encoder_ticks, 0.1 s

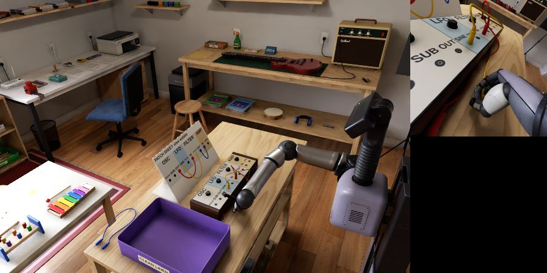R joints 99 3 63 81 79 93 1, 530 19 1, 40 9 -91, -8 -99 -13, 0, tips 15 32 90, 17 39 90, 5 36 56, -9 34 51. Torso joints 700. Base. Camera 143 1022 1068, 40 -76 -52, -90 -44 -4
3170,2087,2770,2974,2945,3108,2064,0,15,32,90,17,39,90,5,36,56,-9,34,51,700,0,0,2048

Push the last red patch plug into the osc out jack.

3179,2107,2773,3072,2953,3122,2140,0,16,43,84,19,32,84,5,36,53,-9,34,49,700,0,0,2048
